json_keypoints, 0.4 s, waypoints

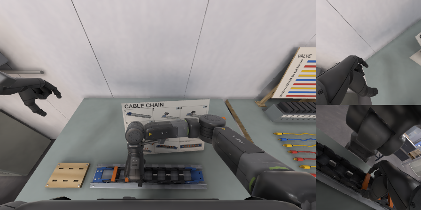R 160 77 57, -1 0 -100, -100 2 1, 34, tips 15 13 124, 15 80 125, 7 45 63, -10 43 56, -22 41 51. L 339 402 334, 1 0 -100, -100 1 -1, 48, tips 15 -3 124, 15 -90 126, 7 -43 74, -10 -40 66, -22 -39 60. Base. Head 0 48. Camera 69 4 626, 67 0 -74, 0 -100 0
{"right": {"points": [161.2, 76.8, 176.9, 187.3, 76.8, 56.7, 133.2, 77.8, 57.1], "thumb": [14.9, 13.4, 124.4], "index": [15.3, 80.0, 125.3], "middle": [6.7, 45.1, 62.9], "ring": [-10.2, 43.4, 55.7], "little": [-21.8, 41.4, 51.1]}, "left": {"points": [338.2, 401.2, 454.2, 304.8, 401.8, 334.0, 373.0, 401.3, 334.4], "thumb": [15.0, -3.2, 124.5], "index": [14.9, -89.9, 125.7], "middle": [6.5, -43.1, 74.3], "ring": [-10.2, -39.7, 65.9], "little": [-21.7, -38.7, 59.6]}, "base": [0.0, 0.0, 0.000], "head": [-0.001, 0.837]}

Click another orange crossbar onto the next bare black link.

{"right": {"points": [161.0, 77.3, 180.9, 179.8, 76.9, 60.8, 140.7, 77.6, 61.0], "thumb": [18.7, 43.4, 117.4], "index": [18.3, 50.2, 118.4], "ring": [-10.4, 43.7, 55.4], "little": [-21.3, 41.4, 51.2]}, "left": {"points": [337.7, 400.5, 454.4, 304.4, 401.5, 334.2, 372.8, 400.8, 334.7], "thumb": [15.1, -3.5, 124.5], "middle": [6.6, -43.1, 74.4], "ring": [-10.3, -40.5, 66.3], "little": [-21.4, -38.7, 59.6]}, "base": [0.2, 0.1, 0.000], "head": [0.001, 0.837]}
